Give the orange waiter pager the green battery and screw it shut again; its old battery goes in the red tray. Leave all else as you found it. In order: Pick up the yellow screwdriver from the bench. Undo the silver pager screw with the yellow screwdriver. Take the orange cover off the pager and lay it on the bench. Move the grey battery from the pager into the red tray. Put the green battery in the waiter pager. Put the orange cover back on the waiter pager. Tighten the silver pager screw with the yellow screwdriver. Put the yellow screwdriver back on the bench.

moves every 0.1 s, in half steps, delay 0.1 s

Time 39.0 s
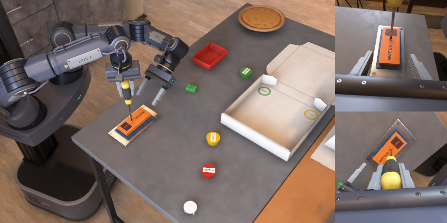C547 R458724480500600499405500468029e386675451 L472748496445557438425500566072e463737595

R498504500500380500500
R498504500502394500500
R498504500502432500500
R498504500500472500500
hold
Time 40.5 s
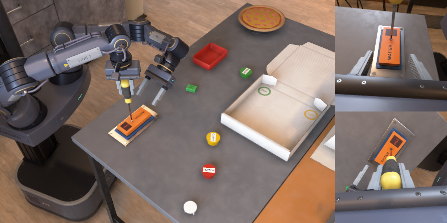C547 R458722480500600500403500525029e385672454 L472748496445557438425500566072e463737595

R498498500500624500500e498488514
R498498500500626500500
R498498500500626500500
R498498500500624500500
R498498500500624500500
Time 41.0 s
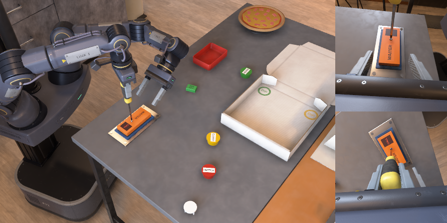C547 R458722480500600500477500597029e383668458 L472748496445557438425500566072e463736595

R496498499500626500500
R498498502500622498500e496492513
R498498502500624498500
R498498500500626500500
R496498499502624500500
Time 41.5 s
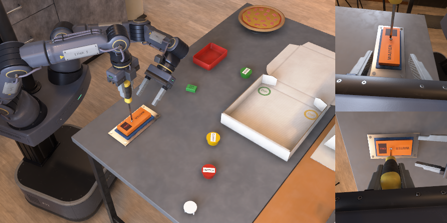C547 R458722480500600500577500563029e382665463 L472748496445557438425500566072e463737595

R498498500500624500500
R498498500500626500500
R498498502500620500500
R496500499500608498500e498494512
R496502499500590500500
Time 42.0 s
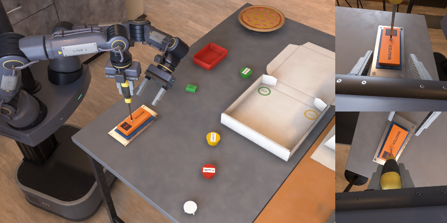C547 R458722480500600501593500464029e380662468 L472748496445557438425500566072e463737595

R498508498500554500500
R498510500500514500500
R498508502500454500500
R498504500500406500500
R498504500500378500500
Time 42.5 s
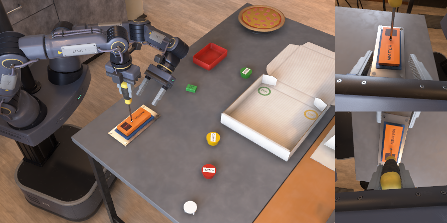C547 R458724480500600500592500461029e380662468 L472748496445557438425500566072e463737595

R498504500500372500500
R498504500500372500500
R498504500500372500500e510516473
R498504500500372500500
R498504500500372500500
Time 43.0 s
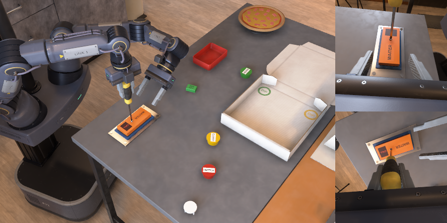C547 R458724480500600500576500565029e381665463 L472748496445557438425500566072e463737595

R498504500500372500500
R498504500500372500500
R498504500500372500500e510520475
R498504500500370500500
R498504500500370500500
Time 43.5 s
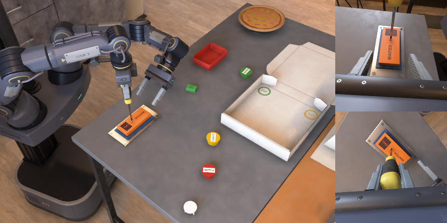C547 R458724480500600499466501594029e383669457 L472748496445557438425500566072e463737595

R498504500502372500500
R498504500500372500500
R498504500500372500500e512522476
R498504500500372500500
R498504498502372500500
